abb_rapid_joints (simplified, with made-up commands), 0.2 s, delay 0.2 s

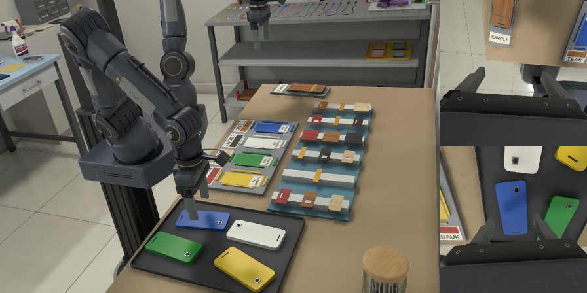R joints 17 19 -7 105 -21 50 -17, 402 -386 62, 0 0 -100, 11 -99 0, 75. L joints 12 -4 -5 101 -20 78 -13, 333 383 228, 0 0 -100, 1 -100 0, 110. Torso joints 482. Base. Camera 866 -1118 712, -40 77 -50, 91 38 -14
T_ROB_R: MoveAbsJ [17.2,19.1,-7.0,104.7,-20.9,50.1,-17.3], v10, fine, tool0;
T_ROB_R: g_MoveTo 75.0;
T_ROB_L: MoveAbsJ [11.8,-4.4,-4.9,100.9,-20.0,78.2,-13.1], v10, fine, tool0;
T_ROB_L: g_MoveTo 110.0;
Set_torso [482.0];
Set_base [0.0,0.0,0.0];

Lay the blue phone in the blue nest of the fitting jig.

T_ROB_R: MoveAbsJ [17.6,20.5,-7.2,105.3,-21.5,47.9,-17.5], v30, fine, tool0;
Set_base [-0.1,0.0,0.0];
